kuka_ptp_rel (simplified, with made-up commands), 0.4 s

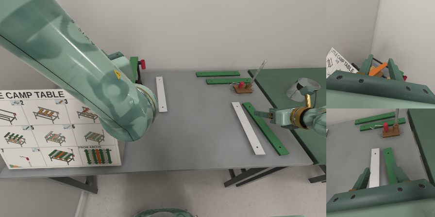R joints -19 72 12 115 65 -44 -148, 481 -443 97, 71 11 -70, 14 -99 -1, 62. L joints 150 -4 -133 133 126 -143 34, 460 164 376, 81 58 1, 58 -81 1, 43. Torso joints 291. Base. Camera 161 -3 540, 63 -3 -78, -4 -100 0

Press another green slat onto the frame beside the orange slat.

R: PTP_REL {A1 -5.55, A2 -1.03, A3 2.75, A4 -5.43, A5 3.50, A6 6.37, A7 -9.52}
L: PTP_REL {A1 -0.06, A2 -0.02, A3 -0.04, A4 -0.02, A5 -0.03, A6 0.01, A7 0.03}
